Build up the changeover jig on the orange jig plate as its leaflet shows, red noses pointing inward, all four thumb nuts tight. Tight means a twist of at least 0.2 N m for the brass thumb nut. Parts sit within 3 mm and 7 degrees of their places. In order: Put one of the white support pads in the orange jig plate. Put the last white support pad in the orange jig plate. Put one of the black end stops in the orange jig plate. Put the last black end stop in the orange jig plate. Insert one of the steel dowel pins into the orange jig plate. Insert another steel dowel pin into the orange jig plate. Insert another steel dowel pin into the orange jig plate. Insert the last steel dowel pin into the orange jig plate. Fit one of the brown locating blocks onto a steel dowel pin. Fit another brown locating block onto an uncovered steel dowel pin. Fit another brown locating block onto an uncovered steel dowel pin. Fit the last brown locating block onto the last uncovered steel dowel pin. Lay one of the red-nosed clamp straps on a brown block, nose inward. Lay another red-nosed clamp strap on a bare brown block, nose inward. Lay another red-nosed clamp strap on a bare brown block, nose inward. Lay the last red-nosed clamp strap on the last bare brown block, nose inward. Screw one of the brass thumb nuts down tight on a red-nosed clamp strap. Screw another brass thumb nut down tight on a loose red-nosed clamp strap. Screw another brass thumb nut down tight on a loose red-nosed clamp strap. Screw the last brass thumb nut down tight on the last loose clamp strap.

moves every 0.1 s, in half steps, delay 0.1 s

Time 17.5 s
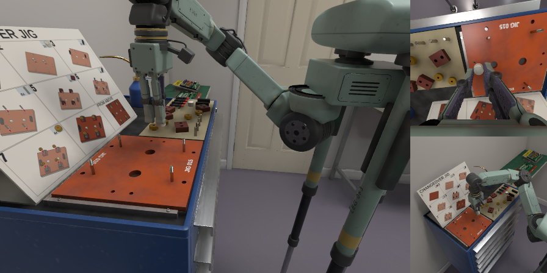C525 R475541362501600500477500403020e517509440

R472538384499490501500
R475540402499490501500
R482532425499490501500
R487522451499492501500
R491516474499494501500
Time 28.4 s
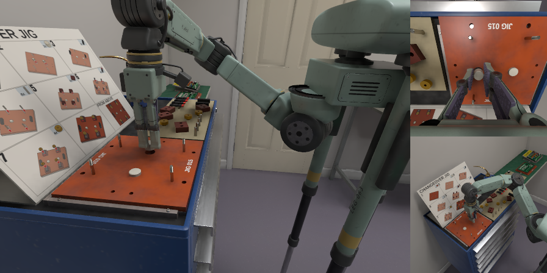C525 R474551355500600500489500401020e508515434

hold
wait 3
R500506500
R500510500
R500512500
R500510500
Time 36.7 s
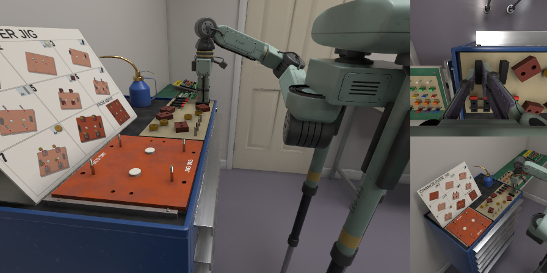C525 R501555460500600500489500401013e585527472

R500454497
R498448490
R494450476e485466487
R489462452e475472489
R483474429e461486495
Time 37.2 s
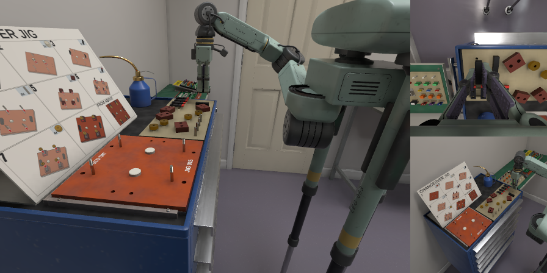C525 R501544458500600500489500401013e582521470

R476488404e446496500
R474498388e436496499
R472500376e423494496
R472500378
R472500378e424476477
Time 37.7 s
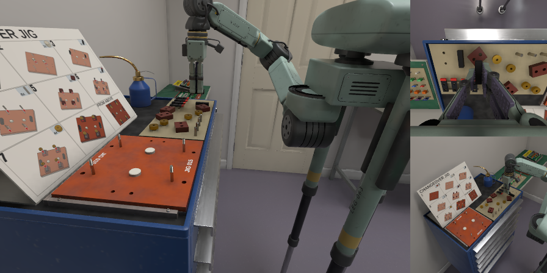C525 R495541432500600501489501401013e568518469

R472500378e418480472
R470500377e410482465
R470500374e414472455
R472500378e415474448
R472500378e405488445
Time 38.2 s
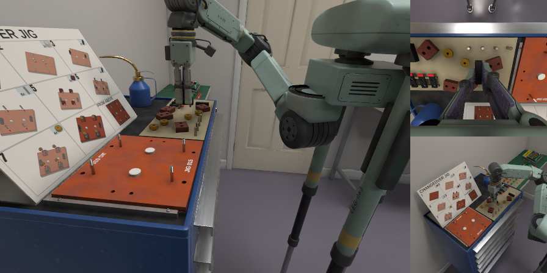C525 R486541396500600501489501401013e540509457

R472500378e393506440
R470502377e398504428
R470502377e400508416
R470500377e411504410
R469500376e426496402
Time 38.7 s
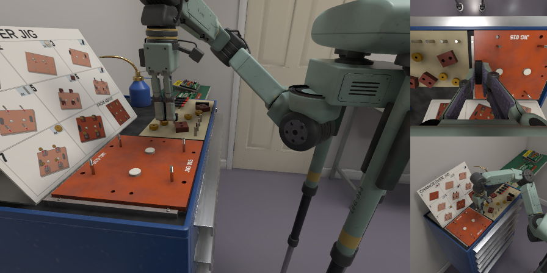C525 R478541363501600501489501401013e514510436

R470504374e426508397
R472520376e432518396
R471538383
R474540399
R480532418
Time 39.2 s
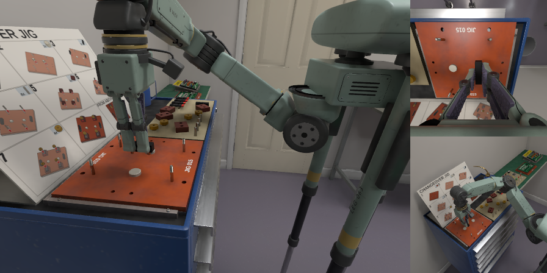C525 R471546331501600501489501401013e498512409

R486522450
R491518471
R494510489
R497506497
hold
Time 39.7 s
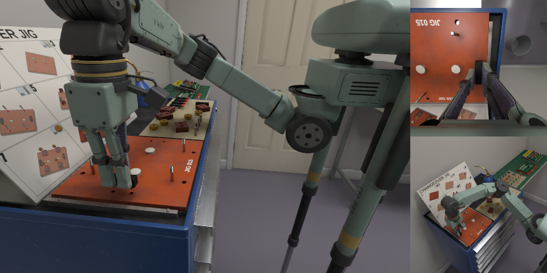C525 R468550320500600500489500401013e495514403

hold
hold
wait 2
R499504501
R499510501
R499512501
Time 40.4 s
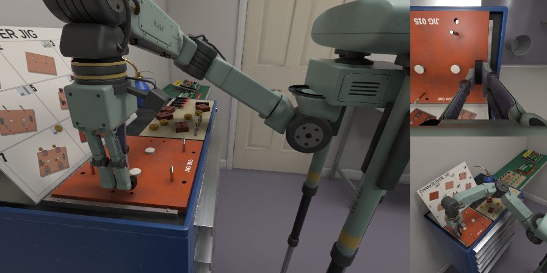C525 R468551321500600500489500401013e495514403

R500510500
R500508500
R500508500
R500510500
R500508500
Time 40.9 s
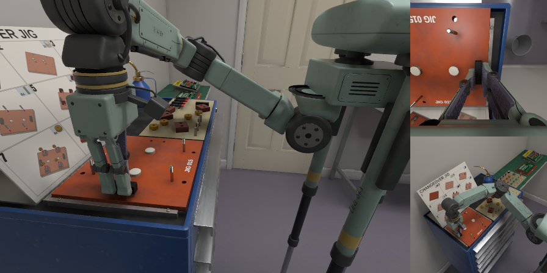C525 R468554321500600500489500401013e495515404

R500504500
hold
hold
R500502500500500500510
R500502500500500500509
hold
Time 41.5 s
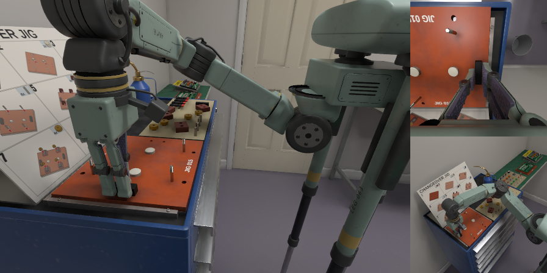C525 R468555321500600500489500401015e494516404

hold
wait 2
R500494500
R500486500
R500476500
R501468501500502500537
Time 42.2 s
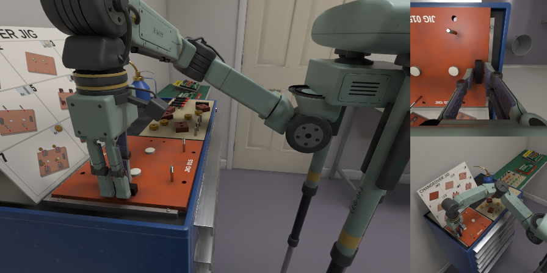C525 R468553321500600500489500401022e495515404

R502462510500510500500
R506464524500518500500
R511472548500528500500
R517482571501534499500e514506563
R523492598501538499500e521514588
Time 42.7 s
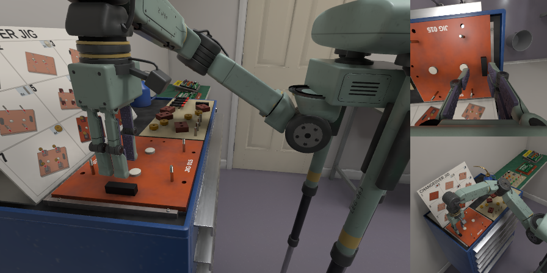C525 R469545326500600500476500403042e498511407

R526498615500538500500
R530500623500538500500
R533500626500538497500
R530500623500538497500
R530500626501540499500
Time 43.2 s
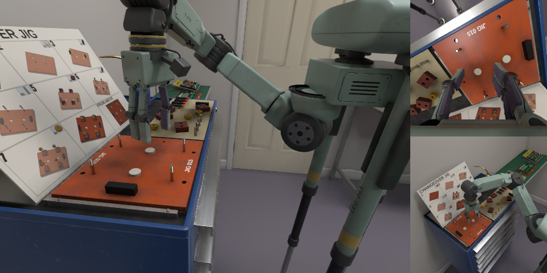C525 R478544359500600499441499419059e513514440

R531500624501538499500
R530500623503538497500e599500578
R530500626503538497500e606500570
R531500627501538499500e603512565
R531500627501538499500
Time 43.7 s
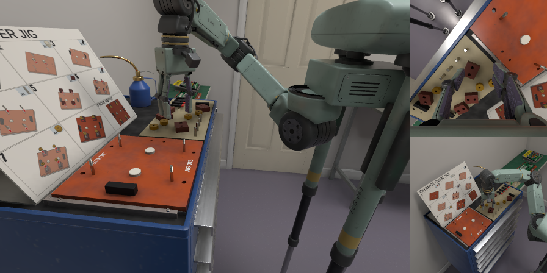C525 R486544392500600500417499445059e539517461

R530502623501538499500
R530502623501538499500e603512535
R530500626501538499500e617490522
R530498626501538499500e615482509
R528502619501538499500e594496506
